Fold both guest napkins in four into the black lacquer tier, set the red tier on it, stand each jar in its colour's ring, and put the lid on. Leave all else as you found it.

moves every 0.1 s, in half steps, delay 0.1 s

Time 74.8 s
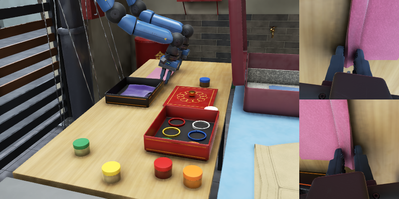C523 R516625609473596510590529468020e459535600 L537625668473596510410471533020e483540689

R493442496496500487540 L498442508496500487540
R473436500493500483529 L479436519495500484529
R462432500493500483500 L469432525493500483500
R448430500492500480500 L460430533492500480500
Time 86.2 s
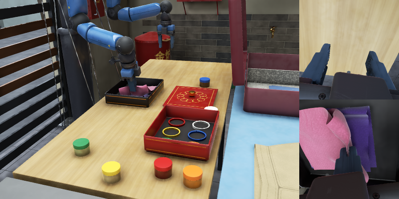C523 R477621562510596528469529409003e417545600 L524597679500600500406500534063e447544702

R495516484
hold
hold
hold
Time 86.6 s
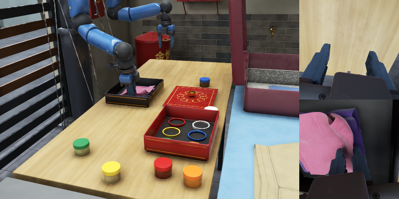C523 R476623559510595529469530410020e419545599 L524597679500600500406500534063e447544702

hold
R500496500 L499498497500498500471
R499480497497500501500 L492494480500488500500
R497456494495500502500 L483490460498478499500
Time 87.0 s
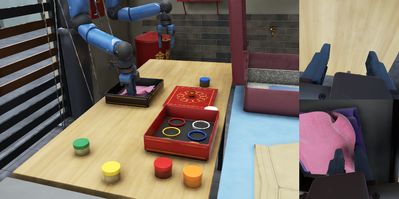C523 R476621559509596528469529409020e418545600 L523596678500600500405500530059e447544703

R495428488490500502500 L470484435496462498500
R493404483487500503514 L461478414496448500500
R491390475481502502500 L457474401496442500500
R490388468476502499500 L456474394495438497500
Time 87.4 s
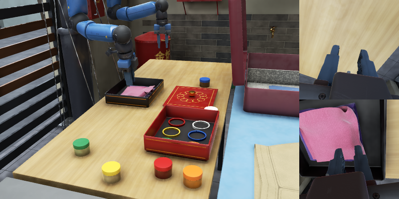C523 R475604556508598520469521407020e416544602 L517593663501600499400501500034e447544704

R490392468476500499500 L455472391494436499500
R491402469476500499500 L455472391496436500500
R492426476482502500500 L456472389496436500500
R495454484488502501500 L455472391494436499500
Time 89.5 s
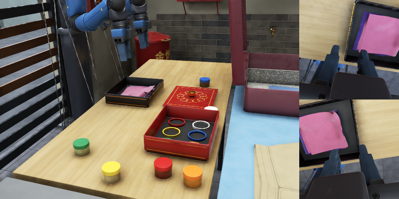C523 R473577548510600498467501405034e414544604 L492578602510599497467500406034e463541677

hold
B500499500
B500494500
B500486500
B501477500
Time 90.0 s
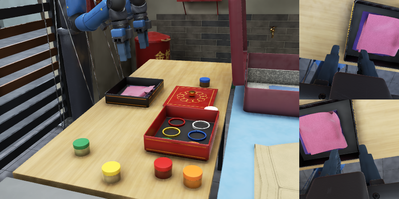C523 R472577546509600497467500405034e413544601 L492577600509599496467499406034e462541674

B501470500
B501464500
B501459500
B501455500
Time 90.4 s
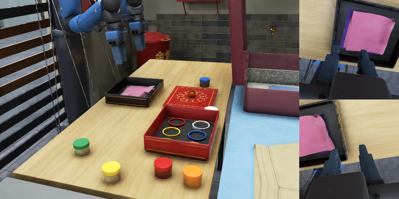C523 R467578531510600498467501405034e408544586 L487577584510599497467500406034e457541659

B501452501
B502449501
B502448500
B501447500
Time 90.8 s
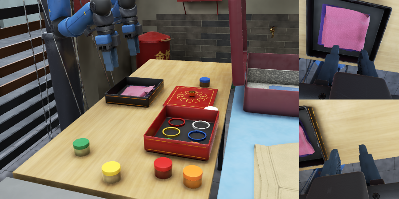C523 R461577512510600497468501405034e403544571 L481577566510599496467500405034e452541644

B501447500
B502448500
B502452500
B501456500
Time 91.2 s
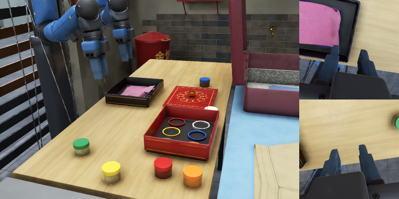C523 R453578487510600498468501405034e394544543 L472578541510599497467500405034e443541616

B501461500
B501466500
B501472500
B500478500
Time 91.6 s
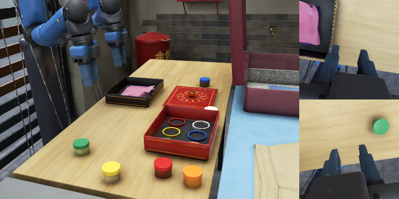C523 R448578472510600498468501405034e390544528 L468578526510599497467500405034e438541601

B500486500
B500493500
hold
hold
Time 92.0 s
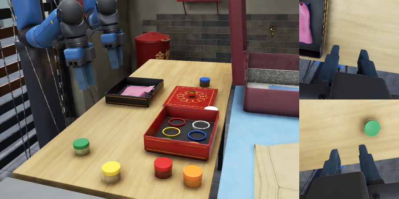C523 R447578468510600498468501405034e388544524 L466578522510599497467500405034e437541598

hold
hold
hold
hold
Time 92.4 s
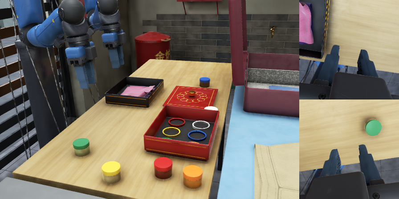C523 R447577469510600498468501405034e388544525 L467577523510599497467500405034e437541598

R498504499 L498504499
R499514502e500516500 L501516503e500516500
R501528503e501534498 L501530503e500532500
R502542501e500542500 L501540503e500542500
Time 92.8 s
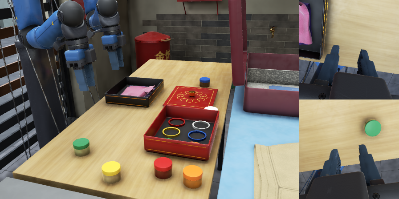C523 R447581469510600498468501405034e388548525 L466581523510599497467500405034e437545598

R501550498e499542502 L501548498e499542502
R500550500e499542502 L499550497e499542502
R500544500e499542502 L498546499e499542502
R500540500e500540500 L499542502e500542500
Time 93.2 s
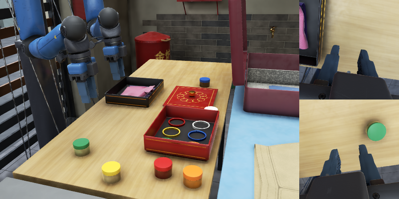C523 R447592469510600498468501405034e388557525 L466592523510599497467500405034e437554598

R499538502e500540500 L501538503e500540500
R499536502e500540500 L502536501e500540500
R500538500e500540500 L500538500e500540500
R500540500e500540500 L498538499e500540500
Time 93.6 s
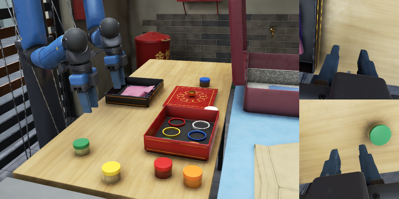C523 R447601469510600498468501405034e388566525 L467601523510599497467500405034e437563598

R500540500e500540500 L498540499e500540500
R500538500e500540500 L500538500e500540500
R500528500e504540497 L500530500e501540498
R500514500e504530497 L500516500e502528496
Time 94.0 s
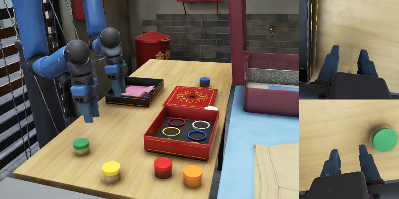C523 R447609469510600498468501405034e388575525 L466609523510599497467500405034e437572598

hold
hold
hold
hold
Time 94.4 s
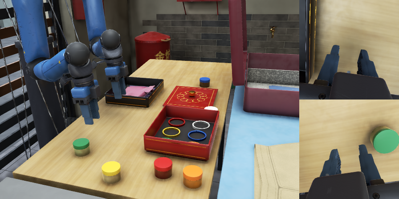C523 R447609469510600498468501405034e388576524 L466610523510599497467500405034e437573598

R522500491499500497500 L524498492499500497500
R549498478498500495500 L552496482498500495500
R584496464497500492500 L584496469497500492500
R608496452497500489500 L611496459497500489500
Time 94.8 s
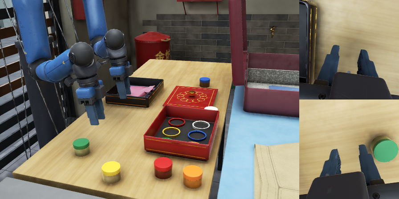C523 R457609465513599496467501405034e394577518 L477609519513599495467500405034e441572593

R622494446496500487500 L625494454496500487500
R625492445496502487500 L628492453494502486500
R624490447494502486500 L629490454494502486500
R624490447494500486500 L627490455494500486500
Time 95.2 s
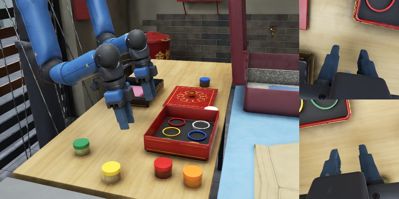C523 R485608453523597493467501406034e412574505 L505608509523597492467500406034e452565582

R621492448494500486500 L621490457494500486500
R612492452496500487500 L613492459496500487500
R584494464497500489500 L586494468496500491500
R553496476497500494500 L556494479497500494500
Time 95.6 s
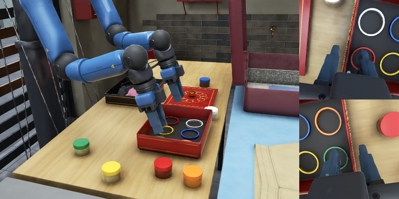C523 R509606443531595490467501406034e427567495 L529606501531595489467500406034e464554572

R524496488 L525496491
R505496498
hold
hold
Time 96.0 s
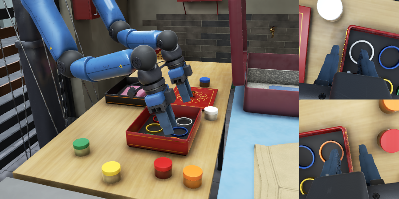C523 R512606442532594489467501406034e429565494 L533606500532594489467500406034e466552571

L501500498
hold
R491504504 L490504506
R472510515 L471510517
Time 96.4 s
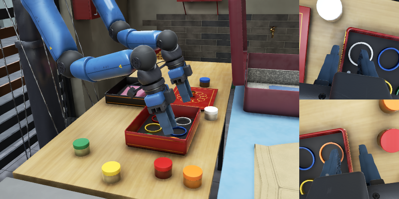C523 R511606442532594490467501406034e428566494 L532606500532594489467500406034e466553571

R450520526 L450520526
R432530537 L432530537
R442540533 L441540532
R478544516 L477546515
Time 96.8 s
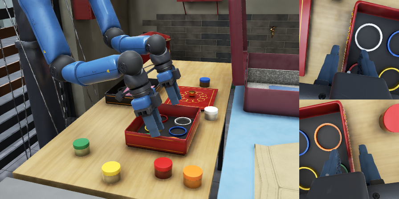C523 R499613449532594489467501406034e417572502 L520613506532594488467500406034e457562580

R504542500 L504542500
R512532495 L511532497
R509520496500500500466 L508518497500500500466
R503508499 L503508499
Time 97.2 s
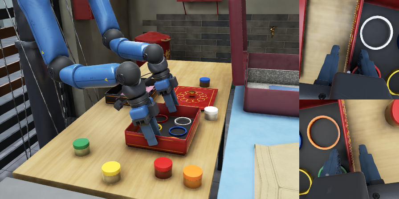C523 R501620448532594490467501406034e417572502 L521620506532594489467500406034e457562579

R500502500 L500504500
hold
hold
hold
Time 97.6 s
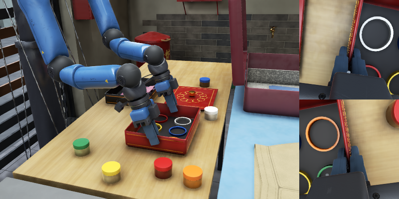C523 R500620448532594489467501406009e417572502 L521620506533594488467500406009e457562579

hold
hold
R498476499 L499476502
R499452502 L499452502
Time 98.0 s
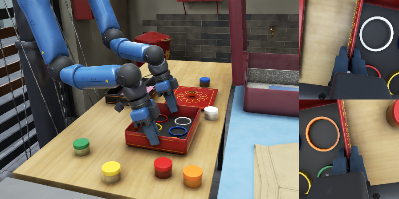C523 R500620448532594489467501406009e417572502 L521620506532594489467500406009e457562579

R498432508 L498432508
R493424521 L493426521
R483438550 L485440551
R476464577 L477464578
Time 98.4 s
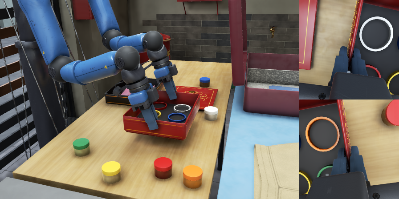C523 R499605454532594489467501406009e417572503 L519605511532594488467500406009e455564583

R472484594 L471484595
R468494601 L469496603
R467498602 L468500605
R468500601 L469500603
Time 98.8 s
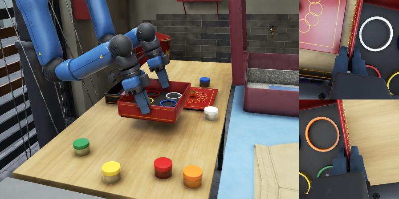C523 R492603475532594489467500406009e405576514 L512602533532594488467499406009e446573600

R468500601 L469502603
R467500602 L469502603
R467500602501498498500 L469500603
R468500601 L469500603
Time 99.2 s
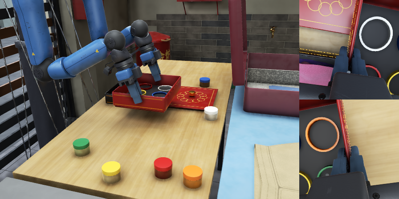C523 R485603498533594489467500406009e393577519 L505603555532594488467499406009e434576616

R468500601 L469500603
R467500602502498501500 L469500603
R467500602 L471500604503498499500
R468500601 L472500602
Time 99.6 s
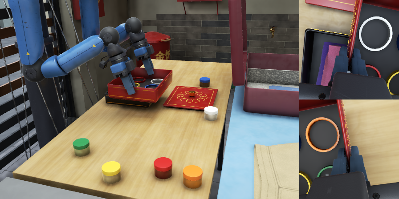C523 R478603520533594489468501405009e385576518 L498603578532594488467500406009e419576629

R469500599 L471502600
R470500593 L471502595
R476500573 L477500576
R483500550 L485498551
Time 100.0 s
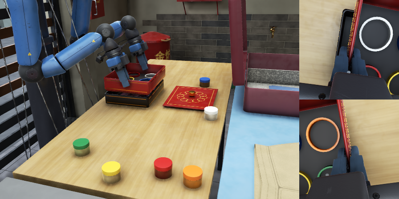C523 R472603538533594489468501405009e384576516 L492603596532594488467500405009e405573632

R492500525 L494498524
L501500507500500500500
hold
hold
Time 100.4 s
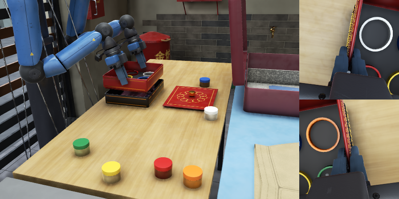C523 R471603543533594490468501405009e385576515 L491603601532594489467500405009e399571631

R501512498500498500500 L500512500500498500500
R502526496 L501524498
R502526496 L501526498
R500522496 L501520498
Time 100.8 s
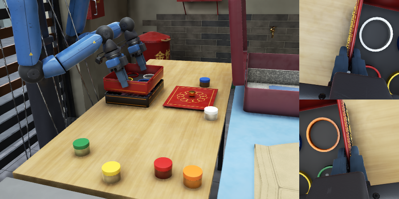C523 R472607543533594490468501405009e384576515 L491607601533594489468500405009e398570631

R499518497 L501516498
R499514497 L500514500
hold
R498504499
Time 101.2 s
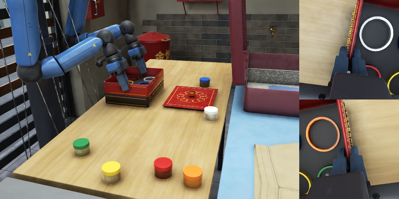C523 R472610543533594490469501405009e383576515 L491610601533594489468500405009e397570631

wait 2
R499506497500498500525 L503504499500500500525
hold
R499506497499500502500
hold
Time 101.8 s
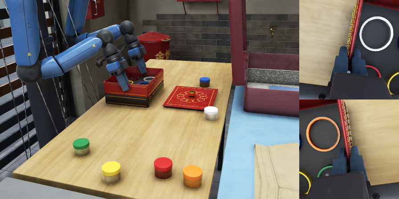C523 R472610543533594491469501405010e383576515 L491610601533594489468500405023e397570631

L501500498
hold
R499488502 L498486499
R499468502 L498464499
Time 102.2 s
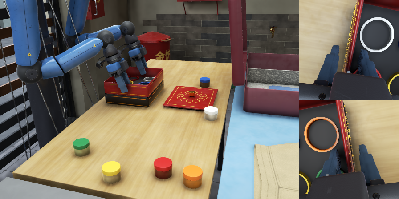C523 R472611542533594490469501405034e383576514 L491610601533594489468500405034e397570631

R508444497 L509436500500502500500
R521422490501496498500 L522408500498508499500
R547434475500490496540 L552424500496524498540
R580478458498482495540 L594474501495544497540
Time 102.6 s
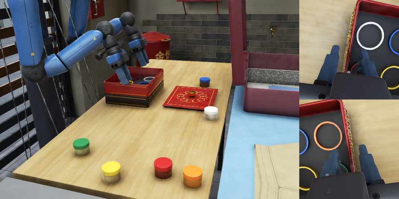C523 R475597541534594492471502404034e390577518 L494594601533593486463499407034e408574626

R604510448499478493540 L621514502494554495540
R612522445499478493540 L629528504492556494540
R609524446499478493529 L624532503492556494540
R606524447498476490500 L623534503492558494529
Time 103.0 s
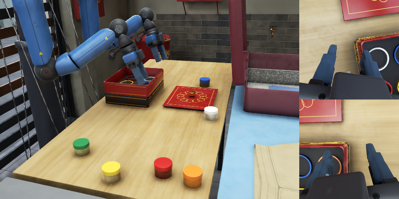C523 R497599530539592497487502401071e403576521 L520597602527591469430497429057e435577621

R602524447499476488500 L620534503492556494500
R602522447500478491500 L617532504492554494500
R601522449500478491500 L611530503493552492500
R595522452500480491500 L600528502495548493500
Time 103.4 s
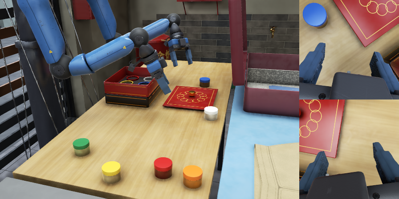C523 R520603518545589504505502400078e419573518 L546604603514588454406497465078e464570624

R588520456499482493500 L587526502496542495500
R588518456499480493500 L569520502496532495500
R586518456500480491500 L547516500497522496500
R565516466499486493500 L523510499
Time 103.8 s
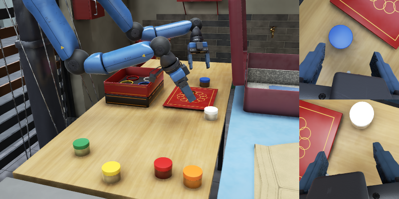C523 R540608508548587512520502402078e435566512 L564609604503585448400499494078e484558627

R541510478500492496500 L505502498501502498500
R518504491499496497500
hold
hold
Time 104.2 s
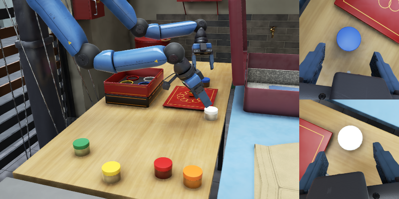C523 R548610504550585514526501403078e440563510 L566610603502585448400500497078e485557626

hold
hold
hold
R521530504
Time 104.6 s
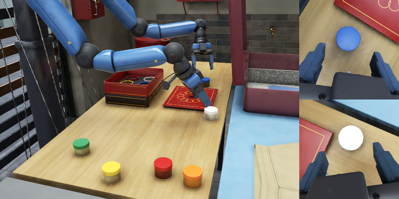C523 R548610504550585514526501403078e440563511 L566610604502585448400500497078e485557626

R541560508
R543562509
R535552507500500500466
R521534504
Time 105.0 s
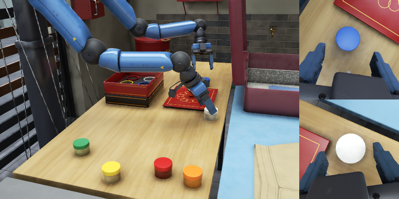C523 R556621506550585514526501403078e450556510 L566610604502585448400500497078e485557626

R510516503
hold
hold
hold
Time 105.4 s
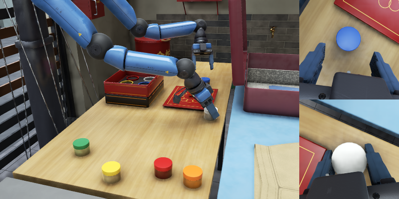C523 R558625506550585514526501403052e452554510 L566610603502585448400500497078e485557626

hold
hold
R500498500500500500490
hold
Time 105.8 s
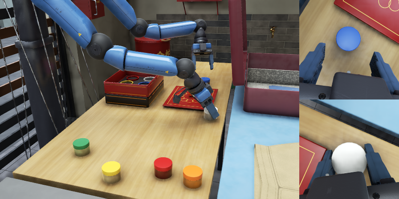C523 R558625506550585514526501403052e452554510 L566610604502585448400500497078e485557626

hold
hold
R500474500
R496448503500498500500
R480428526500492500500
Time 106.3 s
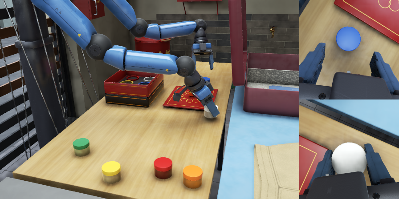C523 R558619506550585514527501404052e451556510 L566610603502585448400500497078e485557626

R460420556500486500500
R444426582500480500500
R432440597502476501500
R425450605502472501500
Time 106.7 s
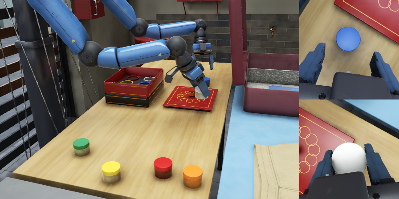C523 R546603522548585521540500408052e439564516 L566610604502585448400500497078e485557626

R423456609500472500500
R422464611500472500500
R422474613502470501500
R421482614502470501500
